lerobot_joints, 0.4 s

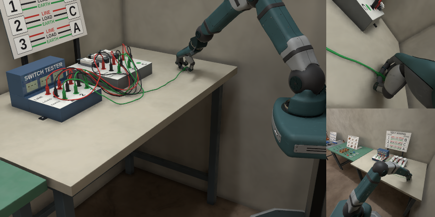R joints 49 38 93 9 -15, 490 -491 -4, -8 -15 -99, 80 -60 3, 1, tips 18 34 105, 19 57 107, 6 43 71. Torso joints 477. Base. Camera 374 1338 667, 11 -90 -43, -99 -12 -1
{"j1.pos": 49.3, "j2.pos": 38.3, "j3.pos": 92.5, "j4.pos": 9.5, "j5.pos": -15.3, "grip.pos": 2, "thumb_x.pos": 18.1, "thumb_y.pos": 33.9, "thumb_z.pos": 105.1, "index_x.pos": 19.2, "index_y.pos": 57.4, "index_z.pos": 106.6, "middle_x.pos": 6.1, "middle_y.pos": 43.4, "middle_z.pos": 71.2, "t1.pos": 476.6, "forward.pos": 0.0, "left.pos": 0.0, "turn_left.pos": 0.0}

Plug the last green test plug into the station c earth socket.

{"j1.pos": 48.9, "j2.pos": 34.9, "j3.pos": 92.6, "j4.pos": 11.4, "j5.pos": -12.2, "grip.pos": 0, "thumb_x.pos": 19.1, "thumb_y.pos": 49.1, "thumb_z.pos": 98.1, "index_x.pos": 21.8, "index_y.pos": 41.0, "index_z.pos": 97.4, "middle_x.pos": 6.1, "middle_y.pos": 43.5, "middle_z.pos": 66.4, "t1.pos": 476.5, "forward.pos": 0.0, "left.pos": 0.0, "turn_left.pos": 0.0}
